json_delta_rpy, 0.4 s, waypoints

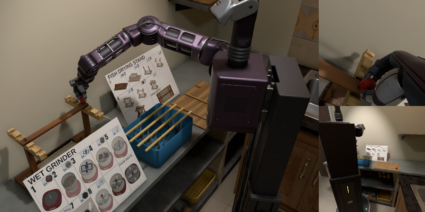R 630 -147 291, -9 5 -99, 75 -65 -10, 17, tips 13 23 104, 21 53 105, 5 54 106, -8 36 47, -18 35 43. Base. Camera 167 907 1079, 11 -79 -60, -99 -14 1

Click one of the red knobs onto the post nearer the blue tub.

{"arm": {"position": {"x": 0.2, "y": 0.0, "z": -17.4}, "rotation": {"roll": -0.2, "pitch": 0.3, "yaw": 0.0}, "grip": 0.04, "thumb": {"thumb_x": -0.4, "thumb_y": 12.7, "thumb_z": -2.9}, "index": {"index_x": -1.7, "index_y": -4.9, "index_z": -1.9}, "middle": {"middle_x": 0.6, "middle_y": -6.8, "middle_z": -3.1}, "ring": {"ring_x": -0.1, "ring_y": -0.2, "ring_z": -0.1}, "little": {"little_x": 0.7, "little_y": -1.0, "little_z": 0.9}}, "base": {"forward": -0.1, "left": -0.2, "turn_left": 0.0}}
